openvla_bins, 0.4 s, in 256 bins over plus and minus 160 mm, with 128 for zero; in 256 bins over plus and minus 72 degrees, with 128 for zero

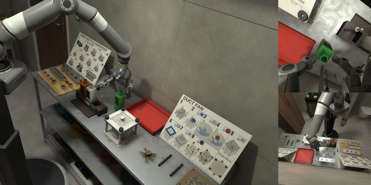R -118 -15 1407, -13 81 57, -94 -28 19, 40, tips 0 -33 176, 30 123 159, 0 31 178, -30 125 157. Base. Camera 978, 13 -81 -57

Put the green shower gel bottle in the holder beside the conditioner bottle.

127 131 130 128 128 128 63 128 131 128 128 128 128 128 125 128 128 128 128 128 128 128
